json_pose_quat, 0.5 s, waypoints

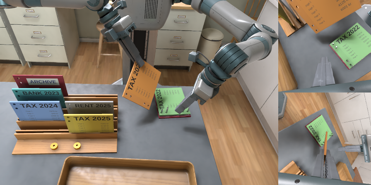R 548 -21 1020, 22 56 -80, 57 60 57, 5. L 675 130 914, -7 -37 -93, -91 41 -10, 0. Base. Camera 1159 -49 1479, -71 4 -71, 1 100 5
{"right": {"position": [0.548, -0.021, 1.020], "rotation": [0.011, 0.321, 0.893, 0.315], "gripper": 0.005}, "left": {"position": [0.675, 0.130, 0.914], "rotation": [0.130, 0.523, -0.831, 0.141], "gripper": 0.000}, "base": [0.000, 0.000, 0.000]}

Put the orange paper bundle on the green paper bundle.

{"right": {"position": [0.490, 0.052, 0.925], "rotation": [0.017, 0.147, 0.797, 0.586], "gripper": 0.000}}
